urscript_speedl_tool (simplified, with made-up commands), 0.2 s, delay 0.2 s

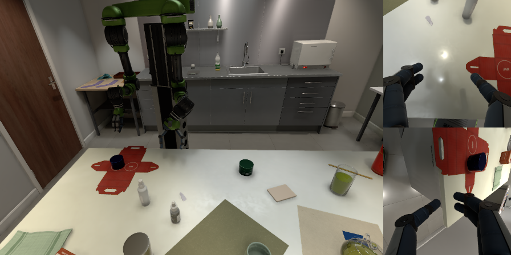R -505 607 1071, -2 76 -65, -3 -65 -76, 25, tips 0 -21 145, 12 21 147, -12 21 147. L -136 589 838, -6 85 -53, -99 0 11, 91, tips 0 55 145, 12 -54 147, -12 -54 147. Base. Camera 1605, -2 50 87, 100 5 0

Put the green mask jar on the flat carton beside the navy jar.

right: speedl(in_tool([0.000, 0.000, 0.000, 0.00, 0.00, 0.00]), a=5)
right: rq_move(205)
right: set_thumb([0.000, 0.000, 0.000])
right: set_index([0.000, 0.000, 0.000])
right: set_middle([0.000, 0.000, 0.000])
left: speedl(in_tool([0.024, -0.268, 0.011, 0.18, -0.01, -0.37]), a=5)
left: rq_move(70)
left: set_thumb([0.000, 0.000, 0.000])
left: set_index([0.000, 0.000, 0.000])
left: set_middle([0.000, 0.000, 0.000])
set_base([0.000, 0.000, 0.00])
